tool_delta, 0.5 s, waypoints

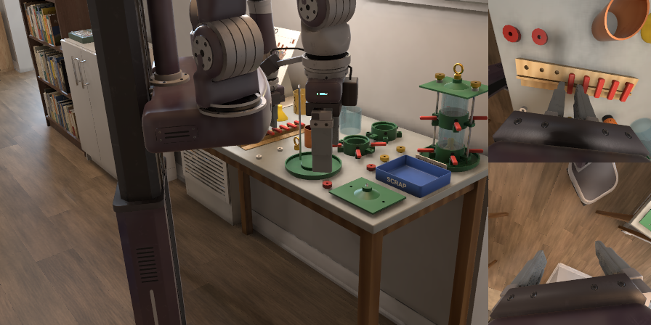R 107 354 797, 0 100 0, 24 0 97, 94. L 42 636 1650, 0 100 0, 86 0 51, 21. Base. Camera 686, -2 42 91, 100 6 0

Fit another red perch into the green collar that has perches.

R500500500 L511500505499500494500 B500500500
